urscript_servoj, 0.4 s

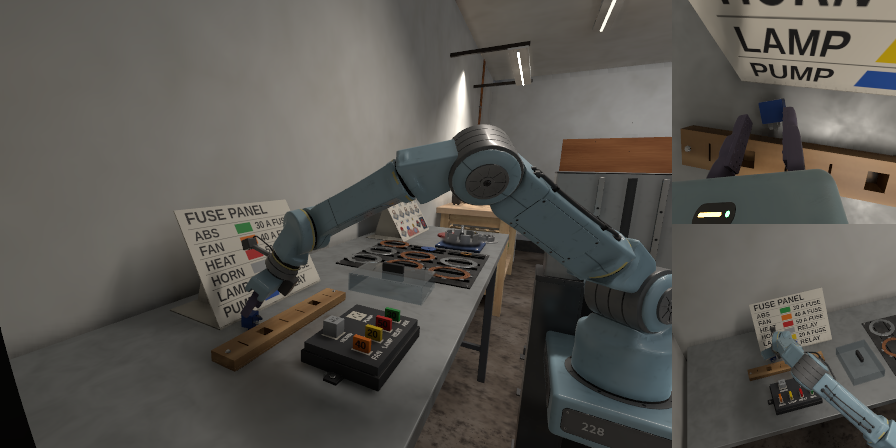R joints 43 52 -39 78 41 34 146, 354 -650 45, 16 -53 -84, -96 -27 -1, 38. Torso joints 458. Base. Camera 842 -182 323, -85 -49 -16, -50 86 2
servoj([0.7560, 0.9132, -0.6764, 1.3673, 0.7243, 0.6004, 2.5535])
rq_move(122)
set_torso([0.458])
set_base([0.000, 0.000, 0.0000])

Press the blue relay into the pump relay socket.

servoj([0.7676, 0.9588, -0.6691, 1.3445, 0.7465, 0.5869, 2.5657])
